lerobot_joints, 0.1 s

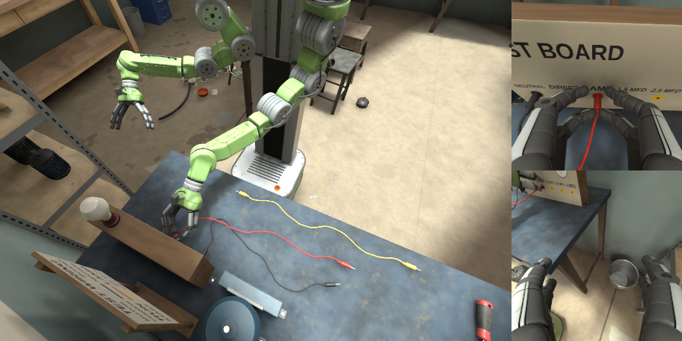R joints 55 -36 92 47 87 -111 53, 470 -416 900, 71 34 -62, 42 -91 0, 126, tips 18 -74 147, 18 74 147, -18 74 147, -18 -74 147. L joints -22 7 58 31 -16 -49 138, 755 12 875, 86 1 -52, 1 -100 0, 22, tips 18 19 146, 18 -19 146, -18 -8 143, -18 11 143. Torso joints 635. Base. Camera 844 367 1594, -48 -27 -84, -45 89 -3
{"right_j1.pos": 55.2, "right_j2.pos": -35.7, "right_j3.pos": 91.8, "right_j4.pos": 47.5, "right_j5.pos": 86.8, "right_j6.pos": -110.8, "right_j7.pos": 52.6, "right_grip.pos": 100, "right_thumb_x.pos": 18.4, "right_thumb_y.pos": -73.9, "right_thumb_z.pos": 146.6, "right_index_x.pos": 18.4, "right_index_y.pos": 73.7, "right_index_z.pos": 146.7, "right_middle_x.pos": -18.4, "right_middle_y.pos": 73.7, "right_middle_z.pos": 146.7, "right_ring_x.pos": -18.4, "right_ring_y.pos": -73.7, "right_ring_z.pos": 146.7, "left_j1.pos": -22.1, "left_j2.pos": 6.8, "left_j3.pos": 57.5, "left_j4.pos": 31.1, "left_j5.pos": -16.4, "left_j6.pos": -49.2, "left_j7.pos": 137.7, "left_grip.pos": 18, "left_thumb_x.pos": 18.4, "left_thumb_y.pos": 19.0, "left_thumb_z.pos": 146.4, "left_index_x.pos": 18.4, "left_index_y.pos": -19.3, "left_index_z.pos": 146.3, "left_middle_x.pos": -18.4, "left_middle_y.pos": -7.5, "left_middle_z.pos": 142.5, "left_ring_x.pos": -18.4, "left_ring_y.pos": 10.5, "left_ring_z.pos": 143.1, "t1.pos": 634.9, "forward.pos": 0.0, "left.pos": 0.0, "turn_left.pos": 0.0}

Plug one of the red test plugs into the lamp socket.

{"right_j1.pos": 55.3, "right_j2.pos": -35.9, "right_j3.pos": 91.9, "right_j4.pos": 47.5, "right_j5.pos": 86.9, "right_j6.pos": -110.9, "right_j7.pos": 52.6, "right_grip.pos": 100, "right_thumb_x.pos": 18.4, "right_thumb_y.pos": -73.8, "right_thumb_z.pos": 146.7, "right_index_x.pos": 18.4, "right_index_y.pos": 73.6, "right_index_z.pos": 146.7, "right_middle_x.pos": -18.4, "right_middle_y.pos": 73.6, "right_middle_z.pos": 146.7, "right_ring_x.pos": -18.4, "right_ring_y.pos": -73.6, "right_ring_z.pos": 146.7, "left_j1.pos": -22.2, "left_j2.pos": 6.2, "left_j3.pos": 57.9, "left_j4.pos": 31.4, "left_j5.pos": -16.3, "left_j6.pos": -49.5, "left_j7.pos": 137.7, "left_grip.pos": 18, "left_thumb_x.pos": 18.4, "left_thumb_y.pos": 20.1, "left_thumb_z.pos": 146.4, "left_index_x.pos": 18.4, "left_index_y.pos": -20.3, "left_index_z.pos": 146.4, "left_middle_x.pos": -18.4, "left_middle_y.pos": -2.9, "left_middle_z.pos": 138.7, "left_ring_x.pos": -18.4, "left_ring_y.pos": 5.5, "left_ring_z.pos": 139.6, "t1.pos": 634.9, "forward.pos": 0.0, "left.pos": 0.0, "turn_left.pos": 0.0}
